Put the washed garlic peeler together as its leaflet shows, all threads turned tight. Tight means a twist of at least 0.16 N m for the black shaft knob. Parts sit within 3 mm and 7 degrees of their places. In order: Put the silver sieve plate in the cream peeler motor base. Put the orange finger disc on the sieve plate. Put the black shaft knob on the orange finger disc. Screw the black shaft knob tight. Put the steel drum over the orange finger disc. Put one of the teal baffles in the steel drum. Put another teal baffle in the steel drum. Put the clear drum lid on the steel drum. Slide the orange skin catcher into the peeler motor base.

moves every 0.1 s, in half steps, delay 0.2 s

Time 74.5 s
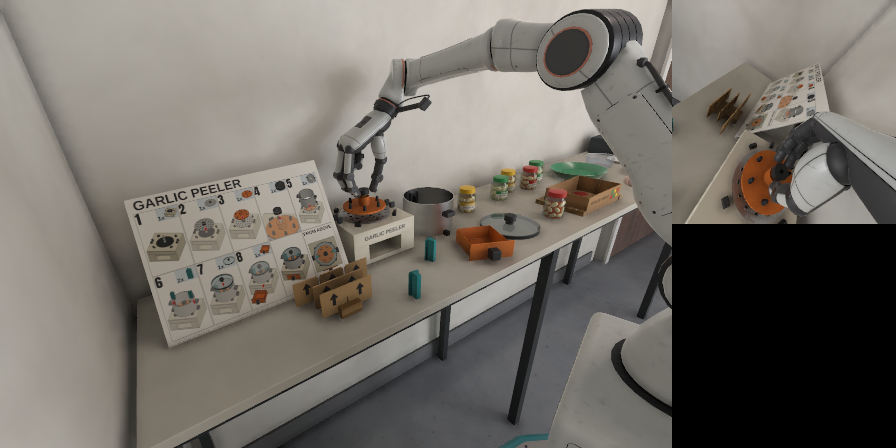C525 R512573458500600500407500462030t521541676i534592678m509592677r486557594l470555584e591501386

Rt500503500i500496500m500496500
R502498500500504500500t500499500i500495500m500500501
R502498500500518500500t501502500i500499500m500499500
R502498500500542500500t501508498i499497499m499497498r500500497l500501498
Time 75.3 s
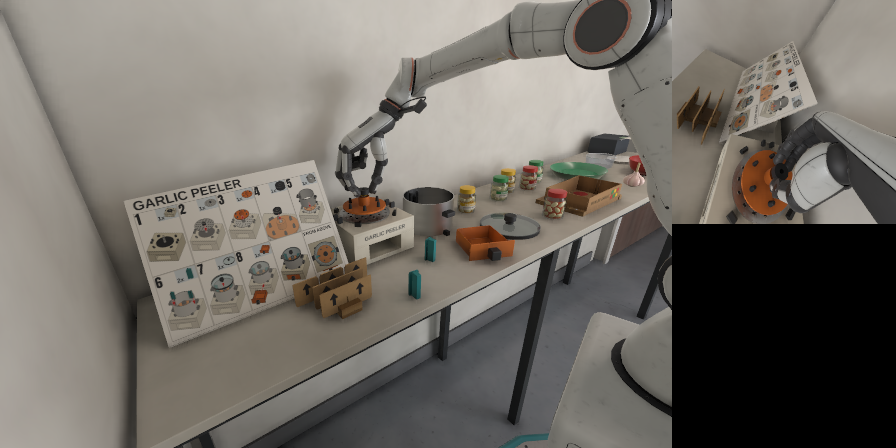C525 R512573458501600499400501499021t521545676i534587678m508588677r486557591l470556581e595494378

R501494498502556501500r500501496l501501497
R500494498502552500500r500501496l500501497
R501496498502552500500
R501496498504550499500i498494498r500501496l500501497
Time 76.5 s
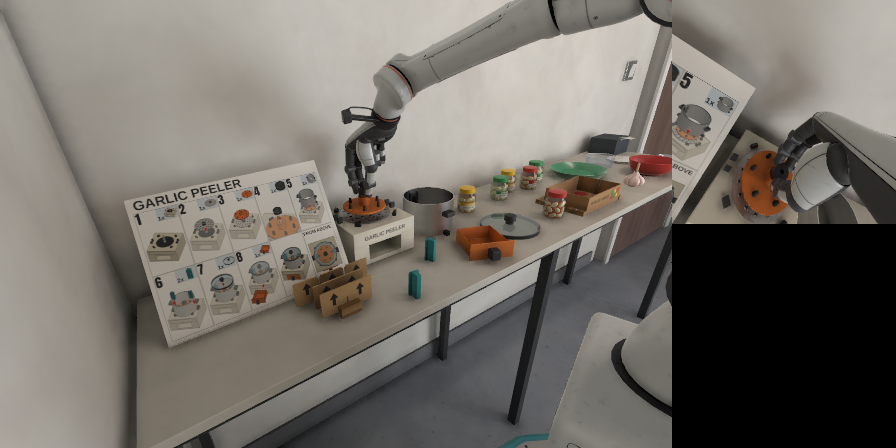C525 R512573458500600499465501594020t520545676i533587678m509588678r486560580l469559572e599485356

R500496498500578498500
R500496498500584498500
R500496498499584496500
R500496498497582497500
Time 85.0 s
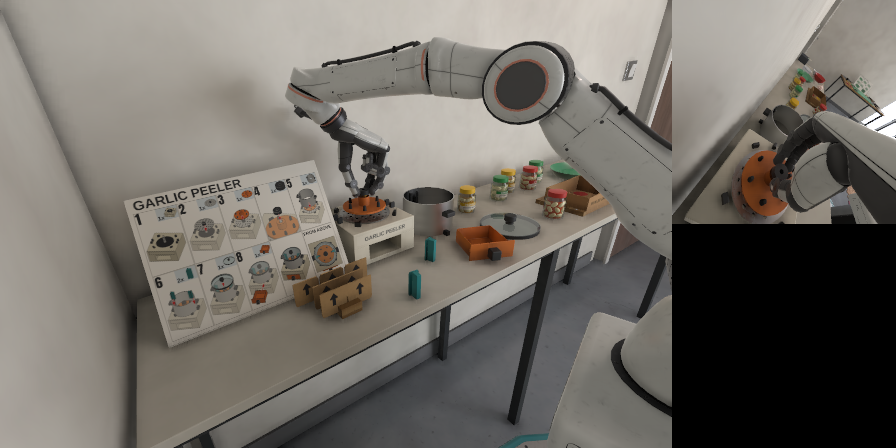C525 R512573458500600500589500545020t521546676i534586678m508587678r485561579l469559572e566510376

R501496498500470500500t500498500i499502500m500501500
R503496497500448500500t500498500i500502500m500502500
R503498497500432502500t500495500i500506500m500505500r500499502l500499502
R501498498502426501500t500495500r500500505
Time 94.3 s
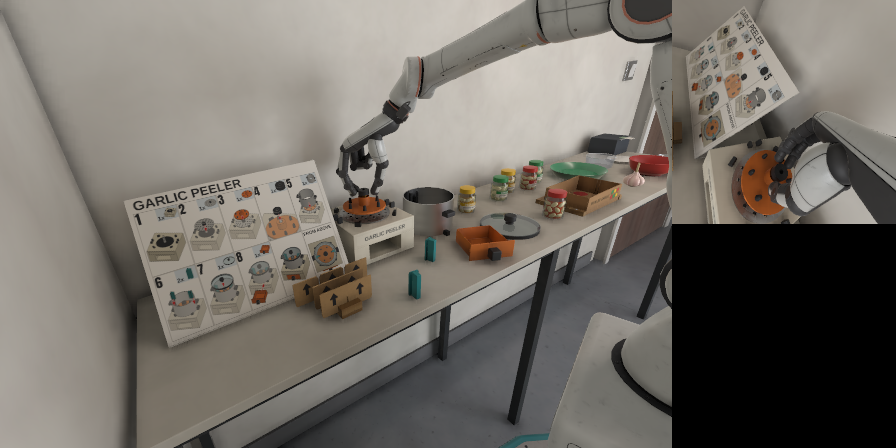C525 R512573458501600501404500529034t521539677i534594678m509594678r486557594l470555584e599488367

R502500500496432501500
R502500500496444501500
R502500500498466499500
R502500500498488499500
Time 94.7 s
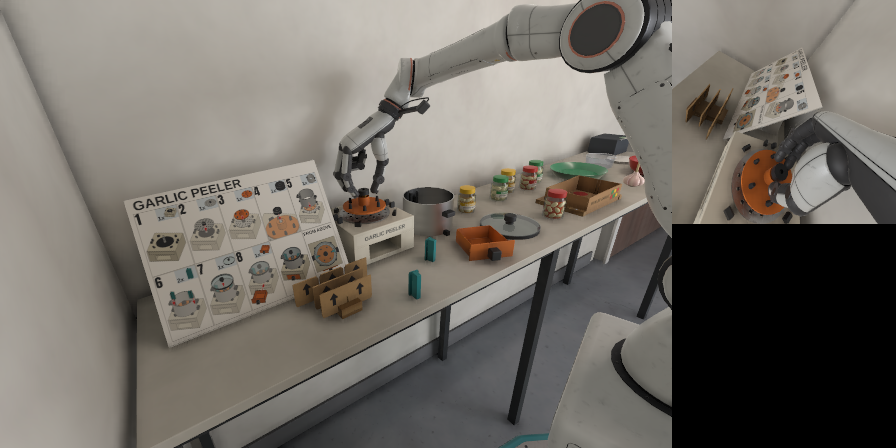C525 R512573458500600501403500477034t521539677i534594678m509594678r486557594l470555584e594497381

hold
hold
Rt500502500i500497500m500497500
R501498498500502500500t500505500i500495500m500494500
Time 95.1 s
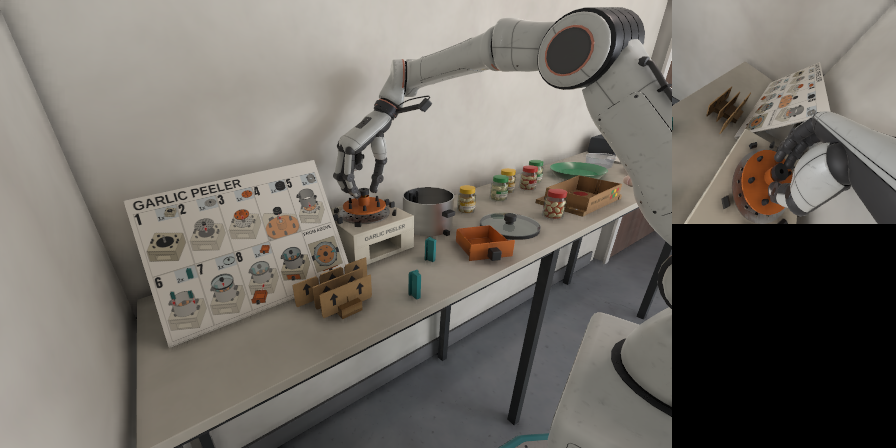C525 R512573458500600500407500462034t521539677i534594678m509594678r486557594l470555584e591501385

Rt500505500i500495500
R501496498500504500500t500505500i500494500m500494500
R502498500t500504500i500494500m500494500
R502498500500506500500t500503499i499497499m500498499
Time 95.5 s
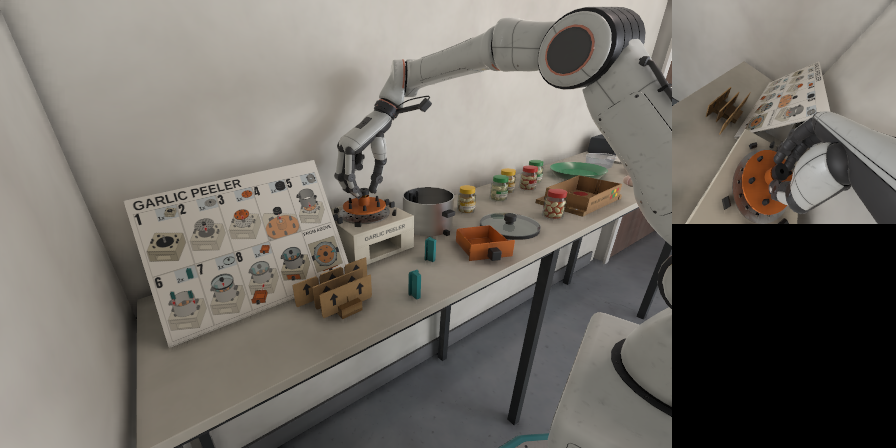C525 R512573458500600500407500463025t522543677i534590678m509589678r486557594l470555584e592501385

R502500500500528500500t501513496i498494497m500494496r500500497l500501498
R502498500500552500500t502522493i498490496m500490495r500500496l501501496
R501496498500566502500t502524492i498488496m499489495r500500496
R501496498502574501500r500500496l501501496
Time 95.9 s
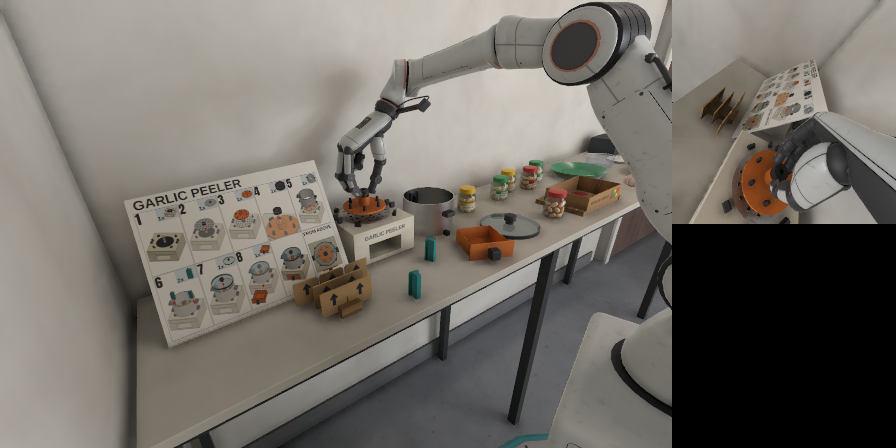C525 R512573458500600499404500473021t521545677i534588678m509587678r486557593l470556584e593498383

R501496498502572501500r500500496l501501497
R501494498502562501500i498487496m500489496r500501496l501501497
R501494498502554500500r500501496l500501497
R501494498504550499500
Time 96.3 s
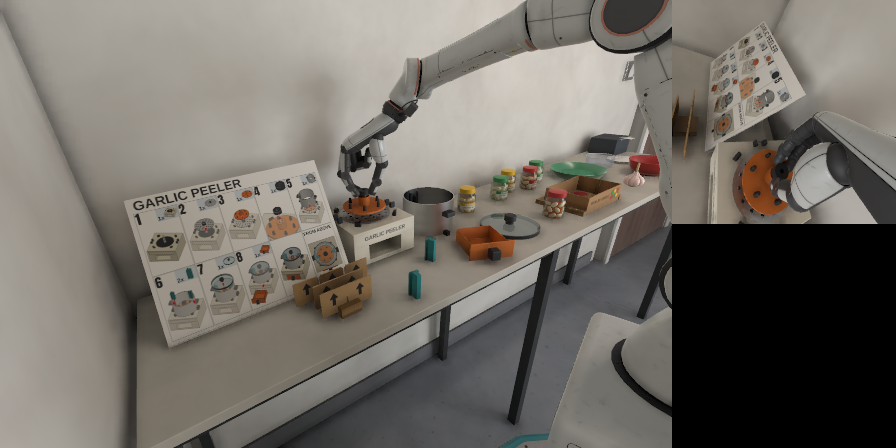C525 R512574458500600498403501525019t522546676i534588678m508586677r486557588l470557578e599489369

R501496498504548499500r499501496l500501497
R501496498502548500500
R500496498502546500500r500501497l500501497
R500496498502546500500
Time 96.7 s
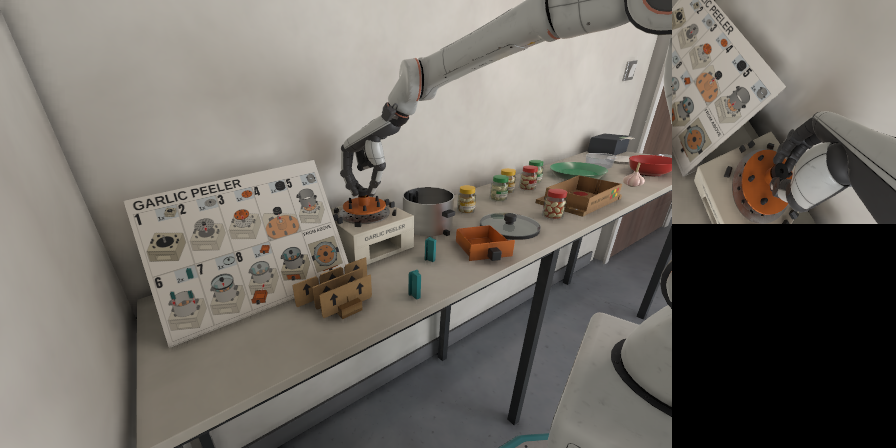C525 R512574458500600499423501564019t522546676i534588678m509587678r486559583l470558574e601485359

R501496498500546500500r500502498
R500496498500548498500
R500496498500550498500
R500496498501550498500
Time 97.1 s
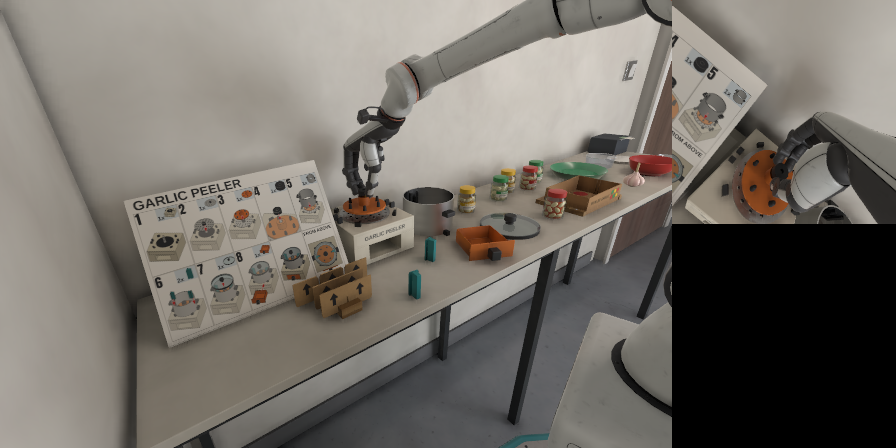C525 R512574458499600499446500584019t521546676i534587678m509586678r486559580l469559572e601485357

R500496498501556498500
R500496498500570498500
R500496498500580498500
R502496500500584498500t505523493r499501499
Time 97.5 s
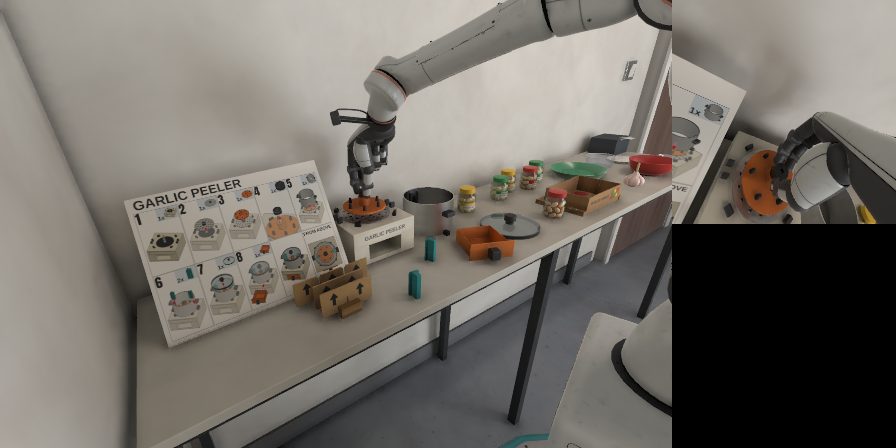C525 R512574458500600500489500599019t520546676i534587678m509587678r486560580l469559572e594487358

R504496499498586499500t509523493i498491497m499486494
R502496500498584499500
R504498499497582497500
R504498499497578497500t513522493m499486494
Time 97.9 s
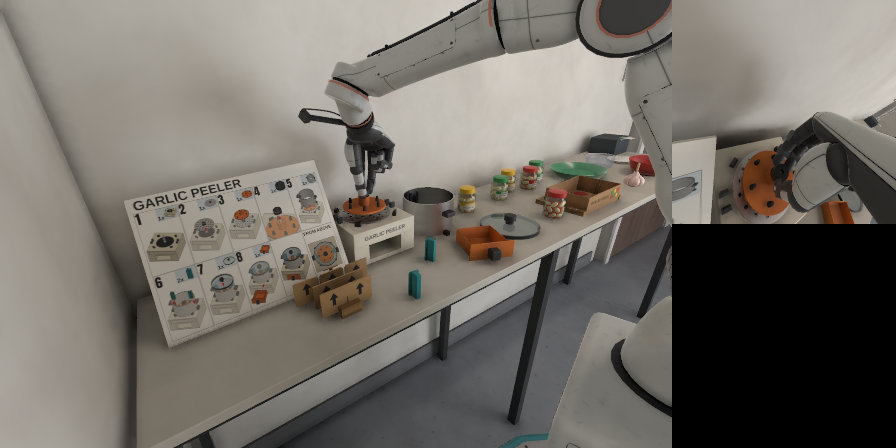C525 R511573458499600500549500587017t516548675i535584677m509588678r485561579l469559572e580495365

R505498497498566499500
R501500498498548499500t517522493i497490497
R500500500496526499500
Rt519522493i496488496m500491496
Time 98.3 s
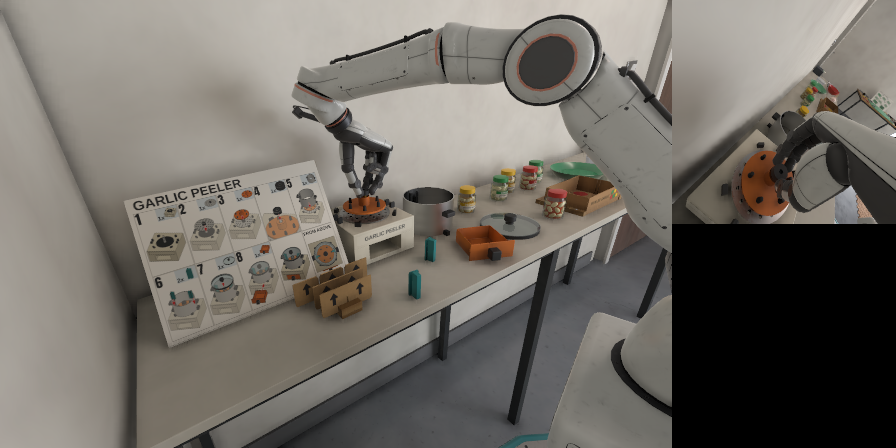C525 R512573458499600501584500555016t513548675i535586677m508585677r485561579l469559572e570505372

hold
Rt521522493
Rt513513497i498492498m500494498
R502498500t502502500i500499500m500499500
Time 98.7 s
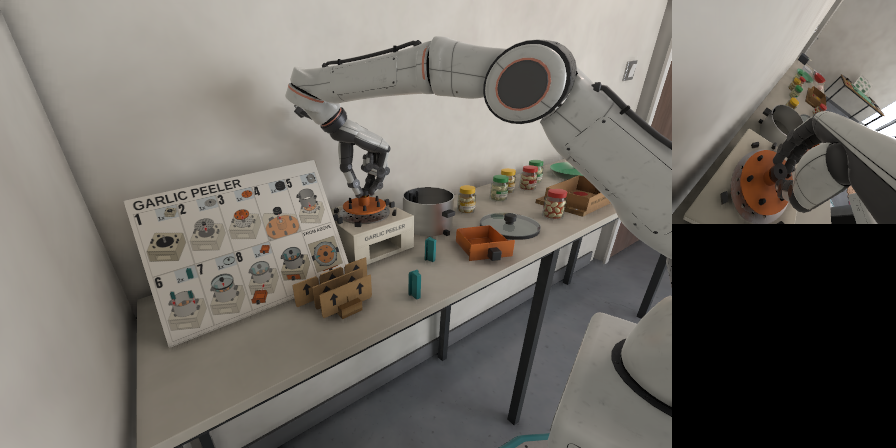C525 R512573458500600500589500545015t512549675i534586678m508584677r485561579l469559572e567509375

Rt500499500i500501500m500501500
R500498500t501499500i500501500m500501500
Rt501498500i500502500m500502500
R502500500500500500500t501498500i500502500m500502500
R506492499t504492500i499507499m500507499r500498503l501498503
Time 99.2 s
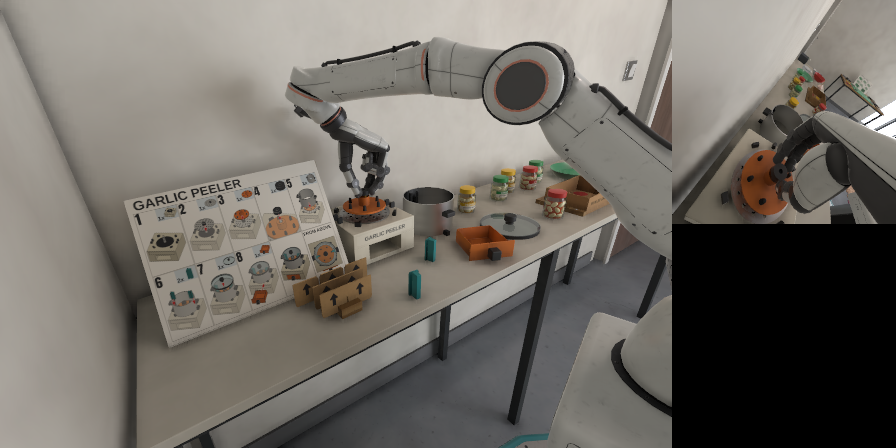C525 R511573458500600500589500545020t511547675i535589678m508587678r485561579l469559572e566510376

R512476497t507493501m500509500r500499505l500498505
R528468495t507494501i499504500m500506500r501496507l501496506
R557478488t505498501r500498508l501498507
R573492487r500500505l501500505
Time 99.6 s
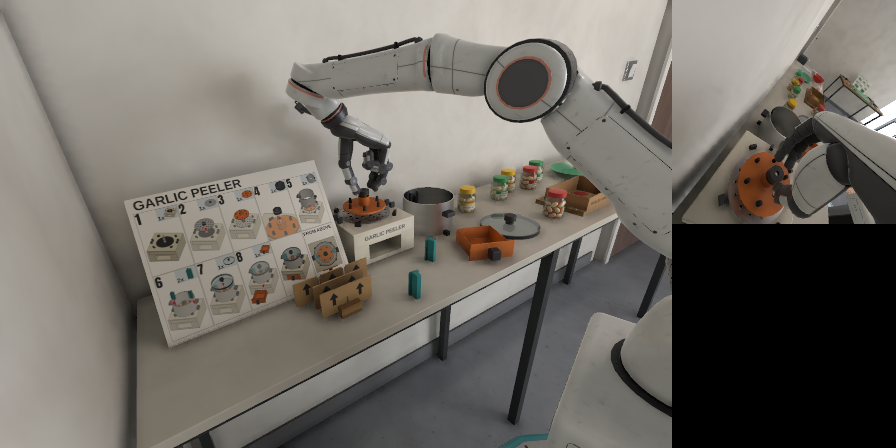C525 R513570458500600500589500545034t517539676i534595677m508595677r486559583l469557576e567509375

R565496487r500501505l500501504
R541498490t501500500r500500503l501500503
R519500495r500500503
R506500499r500499502l501500502
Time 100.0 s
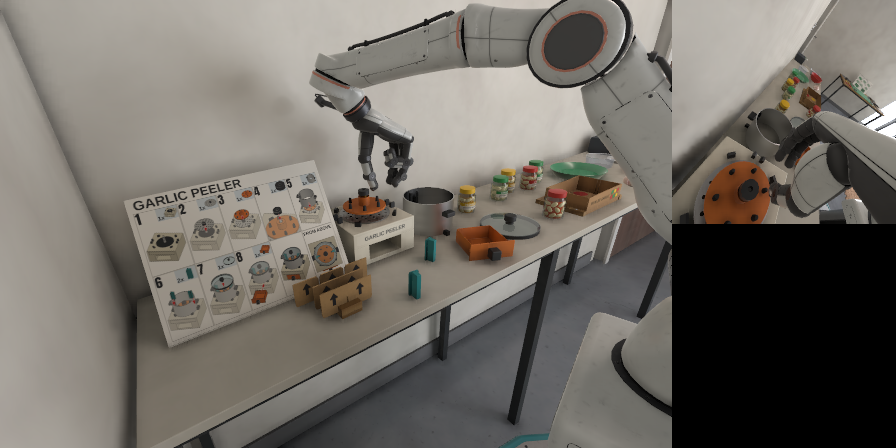C525 R526568455499600500589501545036t520538676i534595678m508596677r486558591l469556582e577498370

Rl500500501
hold
Rt500498500i500503500
Rt500482503i501523500m501511501r500500504
Rt500451499i500555491m500536498r498510532l501497513
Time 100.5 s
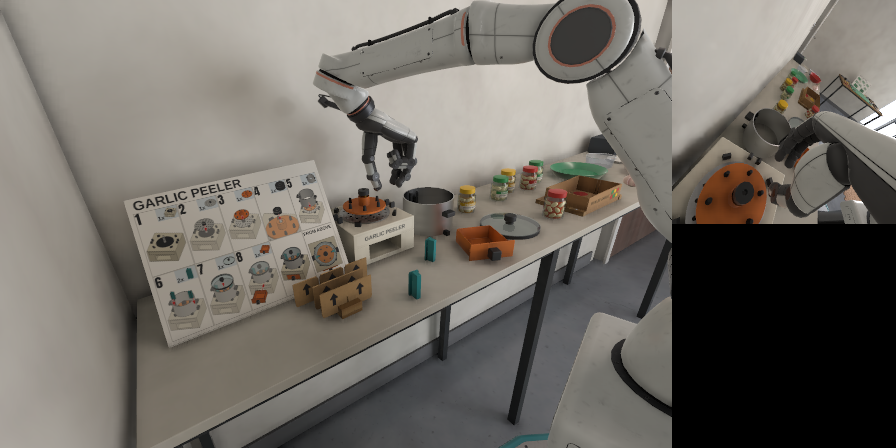C525 R527568455500600500589500545036t521538676i534595678m508596677r486557594l470555585e579497369

Rt500428484i498570479m499564487r494552561l497521552
Rt500433473i496556475m497573472r493605550l490577560
Rt499460477i496529483m497549475r497607517l484617520
Rt501483487i498516488r502567491l488598478
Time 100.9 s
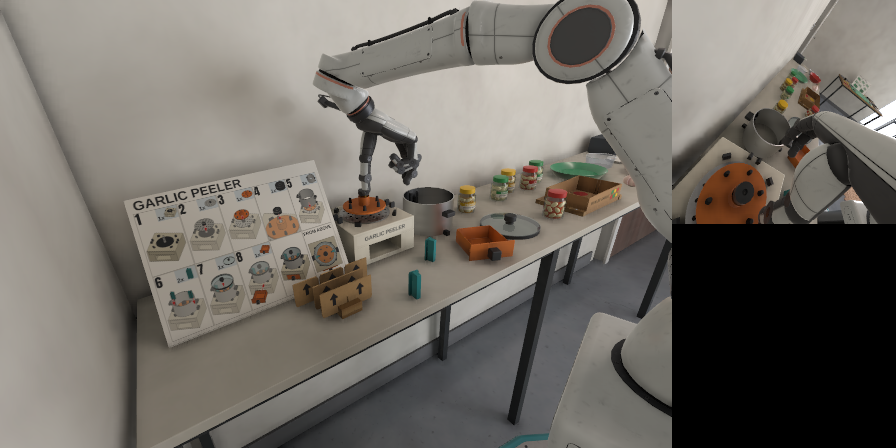C525 R527568455500600500589500545130t521490676i534649670m509634675r484569632l470554607e579497369

Rt505490491i499509493m499507494r503523491l498542474
Rt502497495r502514492l502511488
Rt500498497l500506492
R504498501t499501500i500498503m500498503r500502501l501500501
